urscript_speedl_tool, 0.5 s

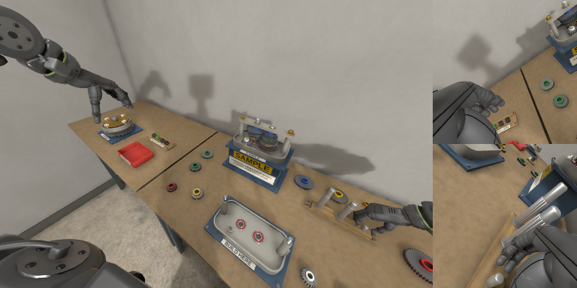R 519 533 217, 0 100 0, -80 0 61, 29, tips 13 19 104, 20 60 105, 5 60 105, -8 34 55, -17 33 50. L -282 177 370, 0 100 0, -39 0 -92, 81, tips 13 10 103, 18 -89 104, 3 -90 105, -11 -90 102, -24 -88 86. Base. Camera 572, 0 62 79, 100 0 0

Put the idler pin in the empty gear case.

speedl(in_tool([0.000, 0.000, 0.001, 0.00, 0.00, 0.00]), a=5) # right
rq_move(196) # right
set_thumb([0.000, 0.011, 0.000]) # right
set_index([-0.001, -0.009, 0.000]) # right
set_middle([0.000, -0.010, 0.001]) # right
set_ring([0.000, 0.000, 0.000]) # right
set_little([0.000, 0.000, 0.000]) # right
speedl(in_tool([0.000, 0.000, 0.000, 0.00, 0.00, 0.00]), a=5) # left
rq_move(0) # left
set_thumb([0.000, 0.000, 0.000]) # left
set_index([0.000, 0.000, 0.000]) # left
set_middle([0.000, 0.000, 0.000]) # left
set_ring([0.000, 0.000, 0.000]) # left
set_little([0.000, 0.000, 0.000]) # left
set_base([0.000, 0.000, 0.000])
